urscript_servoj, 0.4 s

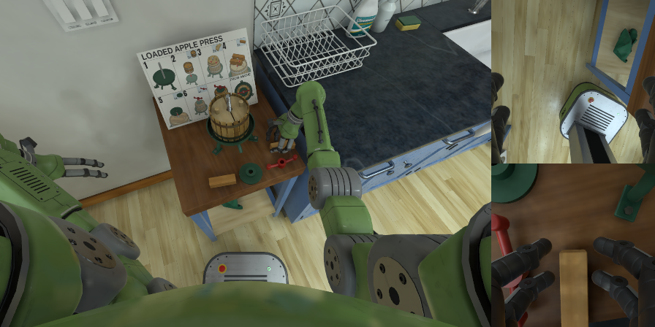R joints 0 12 47 34 60 -120 29, 566 -113 843, -8 33 -94, 97 23 0, 38, tips 18 -27 147, 18 27 147, -18 27 147, -18 -27 147. L joints 53 -30 92 55 126 151 -172, 340 484 991, 15 -4 -99, 48 -87 10, 126, tips 18 74 147, 18 -74 147, -18 -74 147, -18 74 147. Torso joints 738. Base. Head 0 62. Camera 98 1 1565, 47 0 -88, 0 -100 0
servoj([-0.0003, 0.2058, 0.8153, 0.5962, 1.0513, -2.0861, 0.5093]) # right
rq_move(177) # right
set_thumb([0.018, -0.027, 0.147]) # right
set_index([0.018, 0.027, 0.147]) # right
set_middle([-0.018, 0.027, 0.147]) # right
set_ring([-0.018, -0.027, 0.147]) # right
servoj([0.9275, -0.5221, 1.6062, 0.9670, 2.2068, 2.6283, -3.0062]) # left
rq_move(0) # left
set_thumb([0.018, 0.074, 0.147]) # left
set_index([0.018, -0.074, 0.147]) # left
set_middle([-0.018, -0.074, 0.147]) # left
set_ring([-0.018, 0.074, 0.147]) # left
set_torso([0.738])
set_base([0.000, 0.000, 0.0000])
set_head([0.0000, 1.0827])

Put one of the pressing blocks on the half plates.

servoj([-0.0036, 0.2070, 0.7930, 0.6010, 1.0318, -2.0547, 0.4886]) # right
rq_move(178) # right
set_base([0.000, 0.000, -0.0001])
